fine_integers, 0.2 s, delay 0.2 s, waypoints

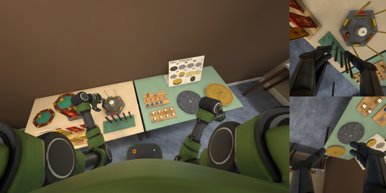R 315 -452 1160, 30 -30 -91, 70 71 0, 61, tips 0 -40 145, 12 38 147, -12 38 147. L 460 334 1057, -4 3 -100, 83 -55 -5, 28, tips 0 23 145, 12 -22 147, -12 -22 146. Base. Head -3 60. Camera 100 -3 1823, 50 -3 -87, -5 -100 0
31459,-45238,115971,10345,25232,-2311,6110,0,-3978,14527,1152,3842,14656,-1151,3843,14656,46029,33420,105675,-27250,-14698,254,2833,0,2325,14534,1151,-2202,14662,-1152,-2233,14629,0,0,0,-540,10490

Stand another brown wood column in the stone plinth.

31452,-45313,115958,10335,25206,-2304,6144,0,-4032,14529,1151,3876,14659,-1151,3877,14659,40108,31336,100675,-27249,-14688,409,2898,0,2311,14512,1152,-2213,14648,-1151,-2224,14631,4,-69,-2,-542,10450
